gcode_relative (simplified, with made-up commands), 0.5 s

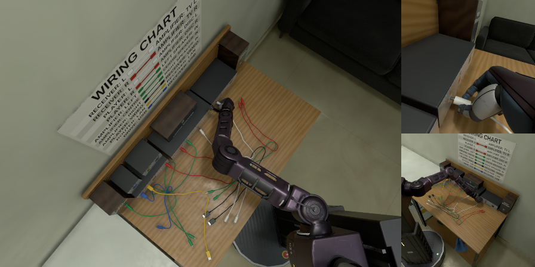R 253 -692 40, 33 -37 -87, -75 -66 0, 2, tips 12 28 104, 14 49 106, 6 37 53, -8 36 48, -18 34 44. Base. Camera 410 -252 1240, -3 -24 -97, -99 14 0

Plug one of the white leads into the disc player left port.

G91 G1 X2.1 Y-1.9 Z0.5 A0.1 B0.0 C-1.2 S0.0
M100 (thumb) 2.3 9.5 -3.8
M100 (index) 1.6 -8.6 -4.5
M100 (little) -0.3 1.0 -1.0
